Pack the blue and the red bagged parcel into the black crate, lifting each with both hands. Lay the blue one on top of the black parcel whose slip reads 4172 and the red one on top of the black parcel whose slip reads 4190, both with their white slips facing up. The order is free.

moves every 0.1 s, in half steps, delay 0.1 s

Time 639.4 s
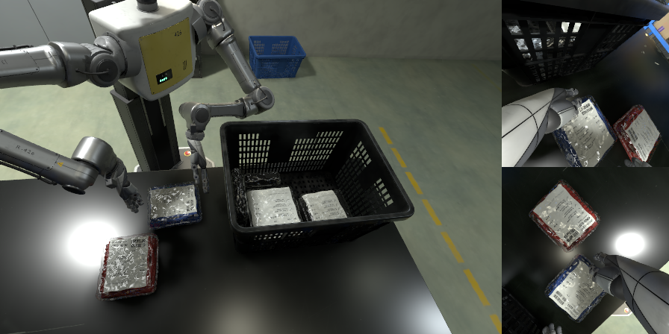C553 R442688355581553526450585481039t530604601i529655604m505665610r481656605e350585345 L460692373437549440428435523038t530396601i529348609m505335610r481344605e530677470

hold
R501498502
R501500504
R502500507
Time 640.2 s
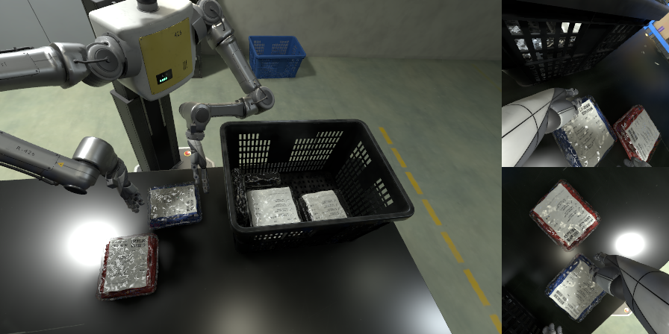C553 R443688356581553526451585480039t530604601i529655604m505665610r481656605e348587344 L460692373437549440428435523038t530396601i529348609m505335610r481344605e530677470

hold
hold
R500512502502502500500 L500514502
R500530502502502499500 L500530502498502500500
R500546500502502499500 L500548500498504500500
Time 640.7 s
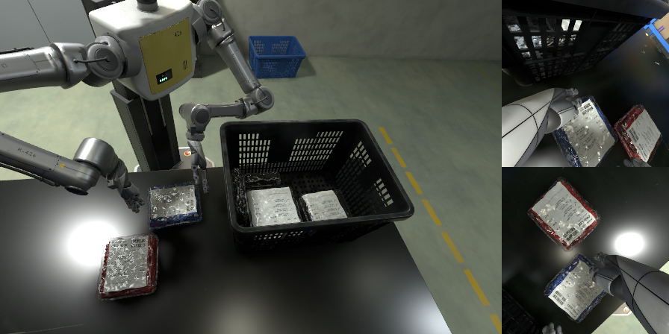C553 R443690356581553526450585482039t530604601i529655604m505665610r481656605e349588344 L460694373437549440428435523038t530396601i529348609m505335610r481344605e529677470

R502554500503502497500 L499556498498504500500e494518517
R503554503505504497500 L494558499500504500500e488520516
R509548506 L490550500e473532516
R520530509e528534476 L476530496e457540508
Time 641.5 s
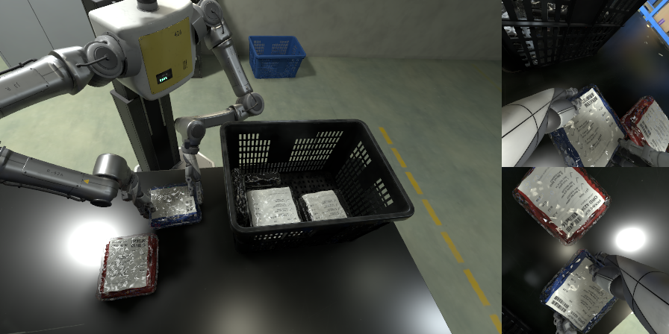C553 R449704357582551526452586485041t530604601i529657602m505666609r481657604e357602335 L454708370435549442428436526039t530396601i529346606m505334610r481343604e520687474

R518492509i500496505r499498503 L478494497
R515478508i500495507m500497503r498497505 L484480498i501498496r499504505
R513462507i501493509m500497504r498495507 L490462498i501498496r499505507
R511442505i501492509m500496505r498494508 L495442497i502499497m500503504r499506507e510478476
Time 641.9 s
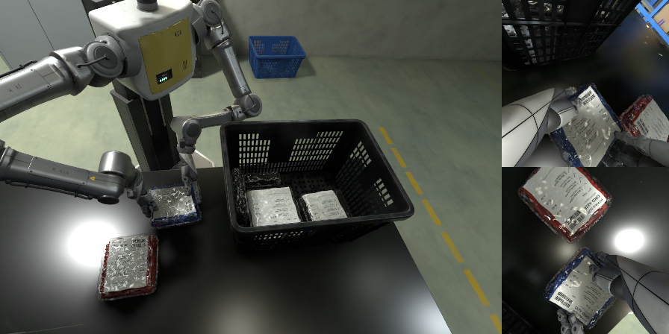C553 R451702358581553526450585484043t530604601i528659599m505668607r482661600e359603334 L452706370436551442427437525042t530396601i528343602m504332607r481340601e518688471

R512428501i501492510m500496506r498493508 L495428497i502499496m501504504r499507508e513470470
R512414501i501492509m499495506 L498414493i502498495m501505506e513466464
R515408499504500493500m499495506r498494507 L496408493497504503500i502499495r500507508e509464461
R512416501i500493507r497494506 L496412493i501502500m502505506r501507509e507464465
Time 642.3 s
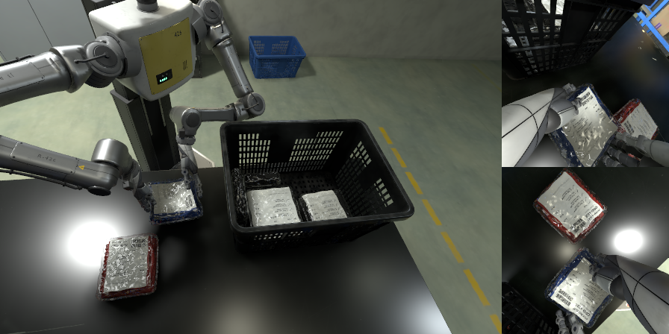C553 R452690357581553526449585484041t530604601i529656604m505667608r482658604e355595338 L452694369436551442427436524043t530396601i529341599m503332608r480341602e520682466

R512430501m499495505 L495428495i501501500r501508509e503470470
R510458502 L493456496i499503505m504506507r501509510
R509482506m499495505 Li499503506m504507507
Li499503507m504507507r501508509
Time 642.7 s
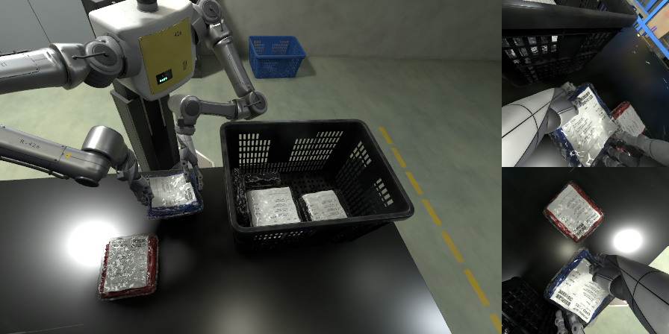C553 R453676356581553526450585485039t530604601i529654605m505666610r481656606e350589343 L453680367436551442427437525042t530396601i530342599m503333608r480342604e521676460

Li499504506r501508509
Li499504506r501508509
Ri501495505 Lm503505506
Lr501508508
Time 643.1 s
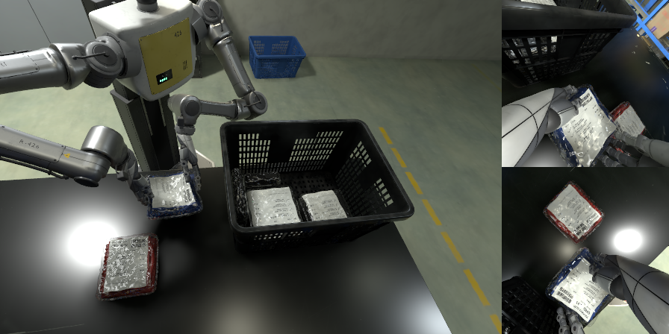C553 R453676356581552526450585485039t530604601i528654605m505666610r481656605e350588343 L453680367436551442427437525040t530396601i529345604m504335610r480343605e521676460

R509496506
hold
Lm503504504
Ri502495505 Li499502502r502507507
hold
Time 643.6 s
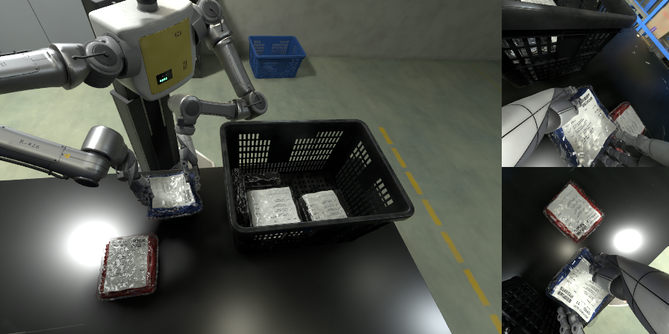C553 R453676356581552526450585485039t530604601i528654605m505666610r481656605e350588343 L453680367436551442427437525039t530396601i529345605m505335611r481344606e521676460

Ri502496505
Lr501507507
Rm499495506 Lm502503504
hold
Rr499496505
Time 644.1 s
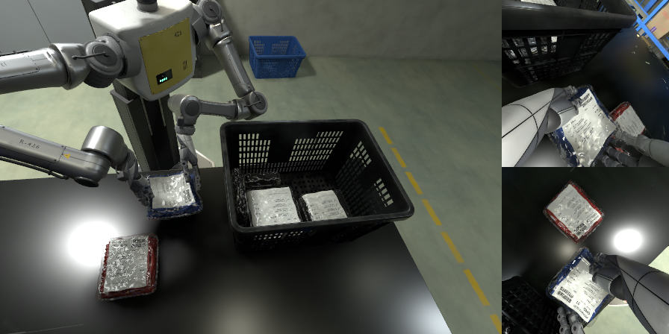C553 R453676356581552526450585485040t530604601i529655604m505666609r481656605e350588343 L453680367436551442427437525040t530396601i529345605m505335610r481344606e521676460

Li499501502r501506507
Lm502504504
Li499502502
hold
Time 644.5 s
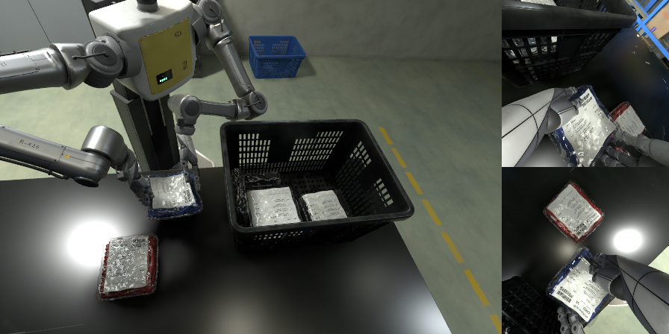C553 R453676356581552526450585485040t530604601i529655605m505666610r481657605e350588343 L453680367436551442427437525040t530396601i529345605m505334610r481343605e521676460

Ri501495505 Li500502501
Rm499494506r498495504 Lr501508508
Ri501495505
hold
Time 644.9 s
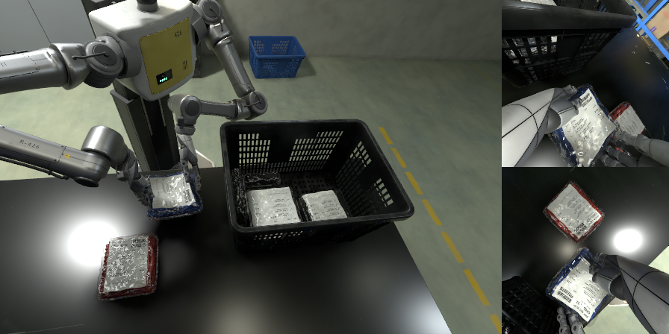C553 R453676356581552526450585485039t530604601i529655605m505666610r481656605e350588343 L453680367436551442427437525040t530396601i529345604m505334610r481344605e521676460

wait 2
Lm501504504r501507507
hold
Rm498495506r498496505
hold
R507490506 L492488500r501506507
R509468504 L492466498i499502503
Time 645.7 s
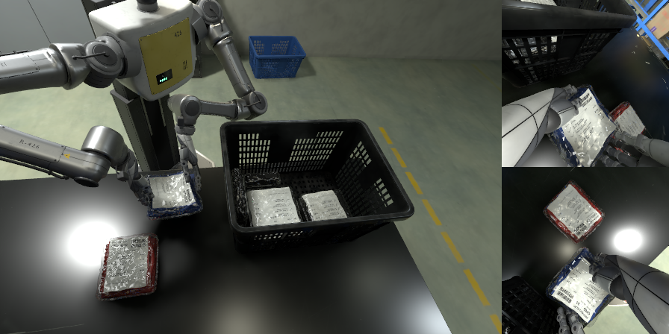C553 R453676356581552526450585485040t530604601i529655605m505666610r481657605e350588343 L453680367436551442427437525040t530396601i529345604m504335610r481344605e521676460

R512440501i502496504m499494506 L493440494
R513414497502502492500 L496414491m502504504r501507508e503458464
R516396494 L498396489e506444456
R518386492 L503386488e505438454
